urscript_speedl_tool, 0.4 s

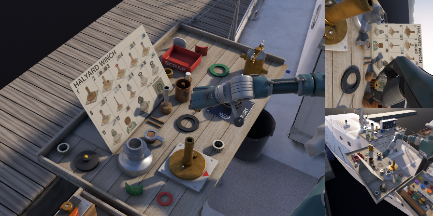R 137 965 967, -10 81 58, -99 0 -16, 11, tips 16 29 124, 15 63 126, 7 45 63, -10 43 56, -22 42 51. Base. Camera 1094, 1 71 71, 100 -1 0

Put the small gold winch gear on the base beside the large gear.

speedl(in_tool([0.092, 0.156, -0.076, 0.12, -0.01, 0.16]), a=5)
rq_move(255)
set_thumb([0.000, 0.000, 0.000])
set_index([0.000, 0.000, 0.000])
set_middle([0.000, 0.000, 0.000])
set_ring([0.000, 0.000, 0.000])
set_little([0.000, 0.000, 0.000])
set_base([0.000, 0.001, -0.001])
